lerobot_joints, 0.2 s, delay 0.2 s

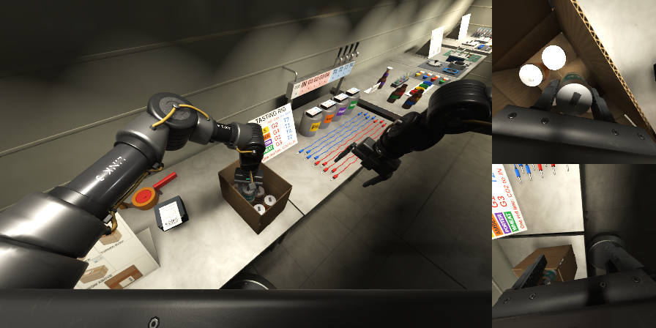R joints 116 61 -120 119 -64 4 14, 476 -369 332, 18 16 -97, -71 -66 -24, 110. L joints 90 -9 -123 71 -60 18 -14, 493 -10 160, -15 2 -99, 13 99 0, 57. Torso joints 873. Base. Head 0 50. Camera 128 -1 785, 64 0 -77, 0 -100 0
{"right_j1.pos": 115.8, "right_j2.pos": 61.2, "right_j3.pos": -120.1, "right_j4.pos": 119.3, "right_j5.pos": -64.3, "right_j6.pos": 3.8, "right_j7.pos": 14.2, "right_grip.pos": 100, "left_j1.pos": 89.5, "left_j2.pos": -9.5, "left_j3.pos": -123.2, "left_j4.pos": 71.5, "left_j5.pos": -60.3, "left_j6.pos": 17.9, "left_j7.pos": -14.0, "left_grip.pos": 52, "t1.pos": 873.2, "forward.pos": 0.0, "left.pos": 0.0, "turn_left.pos": 0.0, "pan.pos": 0.1, "tilt.pos": 50.0}

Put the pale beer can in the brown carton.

{"right_j1.pos": 115.7, "right_j2.pos": 61.3, "right_j3.pos": -120.1, "right_j4.pos": 119.4, "right_j5.pos": -64.3, "right_j6.pos": 3.7, "right_j7.pos": 14.3, "right_grip.pos": 100, "left_j1.pos": 77.8, "left_j2.pos": -11.8, "left_j3.pos": -123.8, "left_j4.pos": 57.9, "left_j5.pos": -60.5, "left_j6.pos": 13.1, "left_j7.pos": -22.9, "left_grip.pos": 47, "t1.pos": 873.7, "forward.pos": 0.0, "left.pos": 0.0, "turn_left.pos": 0.0, "pan.pos": 0.0, "tilt.pos": 50.0}
